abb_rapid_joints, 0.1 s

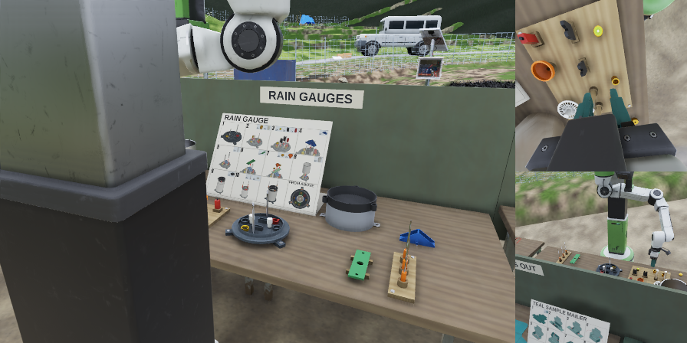R joints -104 83 120 83 -86 -60 116, 551 423 117, 0 0 -100, -99 14 0, 34. Torso joints 543. Base. Camera -340 -272 548, 88 35 -33, 36 -93 0
MoveAbsJ [-104.0,83.2,119.8,83.3,-86.3,-59.8,116.1], vmax, fine, tool0;
g_MoveTo 33.5;
Set_torso [542.8];
Set_base [0.0,0.0,0.0];

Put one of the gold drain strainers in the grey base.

MoveAbsJ [-104.0,81.9,117.3,74.4,-89.4,-61.7,110.2], vmax, fine, tool0;
Set_base [0.1,0.0,0.0];
